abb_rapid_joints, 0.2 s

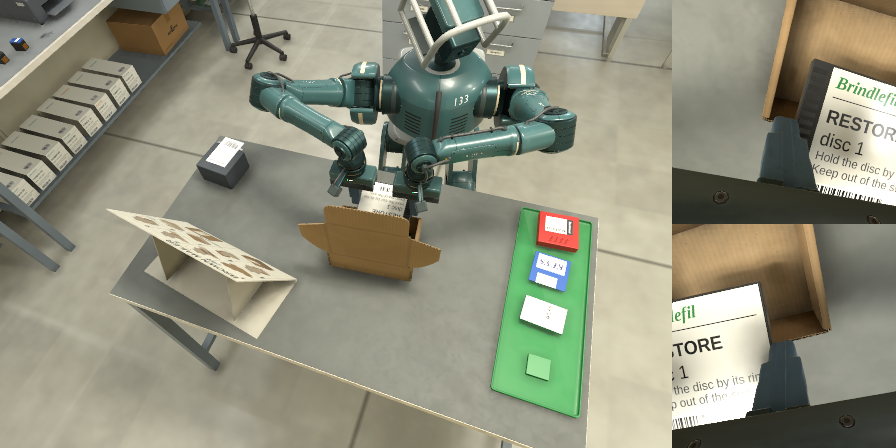R joints 131 47 -112 110 -61 89 -114, 401 -195 152, -1 1 -100, -14 -99 -1, 0. L joints 118 7 -98 82 118 -90 68, 426 -39 154, 0 0 -100, -9 -100 1, 0. Torso joints 256. Base. Camera 1075 -53 1059, -54 -17 -83, -16 98 -9
T_ROB_R: MoveAbsJ [130.6,46.7,-112.0,109.7,-61.0,89.3,-114.1], vmax, fine, tool0;
T_ROB_R: g_MoveTo 0.0;
T_ROB_L: MoveAbsJ [118.0,6.5,-97.8,82.1,118.4,-89.7,68.3], vmax, fine, tool0;
T_ROB_L: g_MoveTo 0.0;
Set_torso [255.5];
Set_base [0.0,0.0,0.0];

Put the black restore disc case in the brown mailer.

T_ROB_R: MoveAbsJ [130.4,46.6,-111.2,109.8,-60.2,87.6,-114.0], vmax, fine, tool0;
T_ROB_R: g_MoveTo 0.4;
T_ROB_L: MoveAbsJ [117.7,6.3,-97.0,82.3,118.8,-88.0,68.6], vmax, fine, tool0;
T_ROB_L: g_MoveTo 0.3;
Set_base [-1.6,-4.6,-0.1];
